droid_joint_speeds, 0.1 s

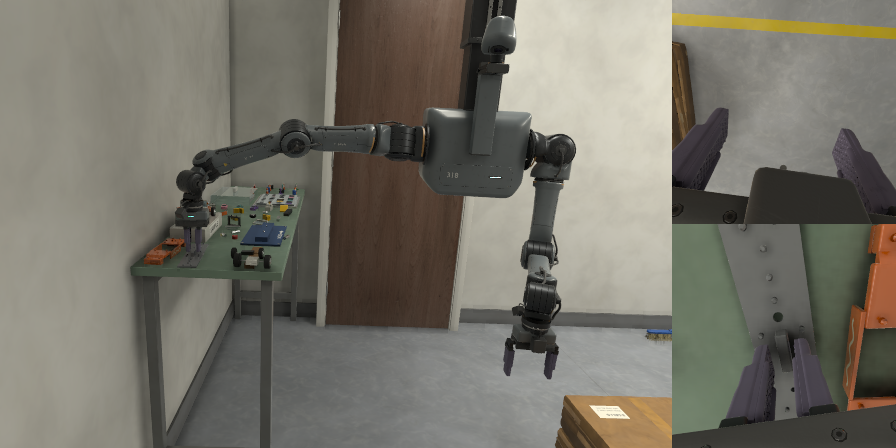R joints 107 72 138 34 46 53 -46, 205 -878 881, 0 0 -100, 18 -98 0, 20. L joints 6 -2 -18 87 -3 -94 21, 451 108 683, 0 0 -100, 0 -100 0, 94. Torso joints 387. Base. Camera 1533 -353 1325, -97 -6 -25, -7 100 5

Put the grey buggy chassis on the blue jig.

[-0.15, 0.02, 0.21, 0.00, -0.14, 0.00, -0.12, 0.79, 0.00, 0.00, 0.00, 0.00, 0.00, 0.00, 0.00, 0.00, 0.000, 0.000, 0.000, 0.00]
